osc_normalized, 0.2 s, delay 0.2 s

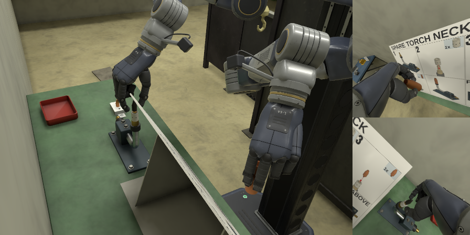R 510 -71 188, 0 0 -100, 99 16 0, 13, tips 15 27 124, 15 66 125, 6 43 74, -10 40 66, -21 39 60. L 402 268 207, 0 0 -100, -77 -64 0, 17, tips 16 -30 124, 24 -62 126, 6 -61 126, -10 -43 56, -22 -42 51. Base. Camera 720 545 607, -39 -72 -58, -89 45 4

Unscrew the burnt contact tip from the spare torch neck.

[-0.001, 0.005, 0.002, -0.005, 0.001, -0.658, 0.73, 0.000, 0.000, 0.000, 0.000, 0.000, 0.000, 0.000, 0.000, 0.000, 0.000, 0.000, 0.000, 0.000, 0.000, 0.000, 0.000, 0.000, 0.000, 0.000, 0.000, 0.000, 0.96, 0.009, -0.006, 0.000, 0.000, 0.000, 0.000, 0.000, 0.000, 0.000, 0.000, 0.000, 0.000, 0.000, 0.000, 0.000, 0.000, 0.000, 0.000]
